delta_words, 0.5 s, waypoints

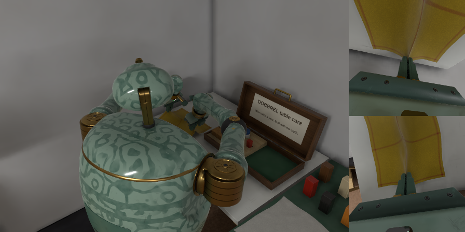R 24 878 1202, -25 91 34, 81 1 58, 2. L -96 876 1379, -23 92 31, -81 -1 -58, 3. Base. Camera 923, -4 56 83, 100 7 0

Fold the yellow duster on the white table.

R left 1 up 95 away 2 tipaway 1 tipleft 1 close 2 L right 1 up 96 near 1 tipaway 0 open 2 B500500501
